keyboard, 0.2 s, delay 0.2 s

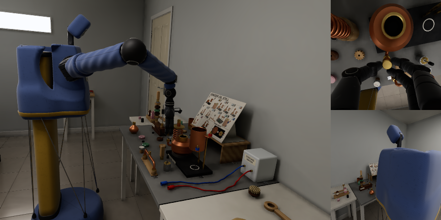R 52 483 1385, 2 100 -3, 9 -3 -100, 14, tips 0 -19 176, 15 21 177, -15 13 176. Base. Camera 656, 2 23 97, 100 -7 0

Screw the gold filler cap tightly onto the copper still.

> f4 x14 thumb 0 3 -1 index 0 -3 -1 middle 0 -2 -1
